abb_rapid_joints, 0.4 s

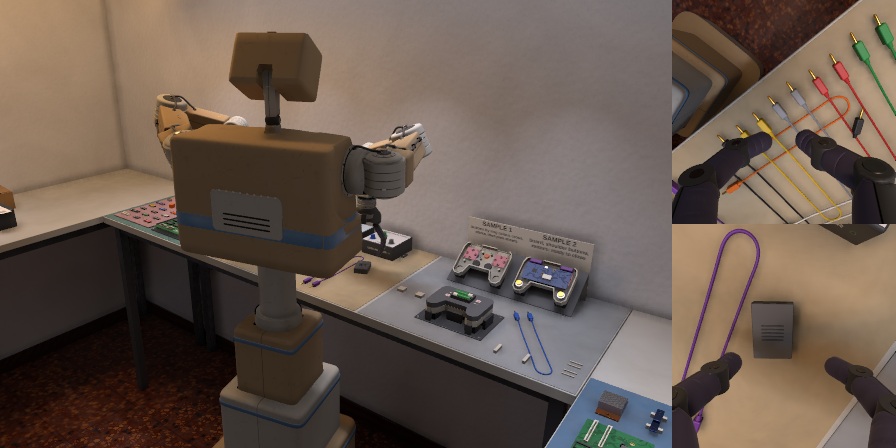R joints 95 -1 -115 75 -67 11 -112, 410 -83 74, -1 0 -100, 15 -99 0, 67, tips 0 -43 146, 0 41 147. L joints 111 50 -117 126 -73 4 24, 316 318 141, 0 0 -100, 75 66 0, 18, tips 0 18 146, 0 -17 146. Torso joints 579. Base. Camera -1162 -710 793, 85 40 -35, 42 -91 0
T_ROB_R: MoveAbsJ [94.6,-0.8,-114.6,74.7,-67.2,10.5,-111.9], vmax, fine, tool0;
T_ROB_R: g_MoveTo 67.2;
T_ROB_R: Set_thumb [0.0,-42.6,146.5];
T_ROB_R: Set_index [0.0,41.2,146.6];
T_ROB_L: MoveAbsJ [111.2,49.8,-117.4,125.6,-73.2,3.9,24.3], vmax, fine, tool0;
T_ROB_L: g_MoveTo 18.3;
T_ROB_L: Set_thumb [0.0,17.6,146.2];
T_ROB_L: Set_index [0.0,-17.4,146.3];
Set_torso [578.6];
Set_base [0.0,0.0,0.0];

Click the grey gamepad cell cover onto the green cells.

T_ROB_R: MoveAbsJ [90.4,-5.3,-117.8,66.6,-64.3,10.3,-115.3], vmax, fine, tool0;
T_ROB_R: g_MoveTo 67.7;
T_ROB_R: Set_thumb [0.0,-42.4,146.4];
T_ROB_R: Set_index [0.0,41.5,146.7];
T_ROB_L: MoveAbsJ [111.2,49.7,-117.3,125.6,-73.2,4.0,24.4], vmax, fine, tool0;
T_ROB_L: g_MoveTo 18.2;
T_ROB_L: Set_thumb [0.0,17.4,146.1];
T_ROB_L: Set_index [0.0,-16.8,146.2];
Set_base [0.0,0.1,0.0];
